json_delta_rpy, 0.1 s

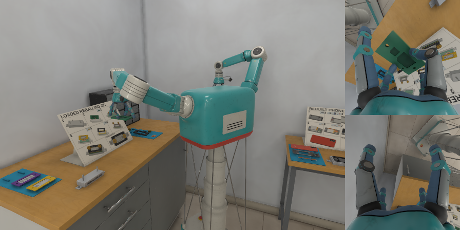R 319 -344 262, 0 0 -100, 0 100 0, 126, tips 0 -73 123, 72 0 123, 0 72 123, -72 0 123. L 221 503 245, 0 0 -100, -50 87 0, 42, tips 0 27 122, 80 0 120, 0 -28 122, -75 0 122. Base. Camera -831 907 536, 79 -55 -26, -58 -82 -2

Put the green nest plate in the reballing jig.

{"left": {"position": {"x": -3.7, "y": 8.9, "z": -2.2}, "rotation": {"roll": 0.0, "pitch": 0.0, "yaw": 1.0}, "grip": 0.22}, "base": {"forward": 1.4, "left": 0.0, "turn_left": -0.2}}
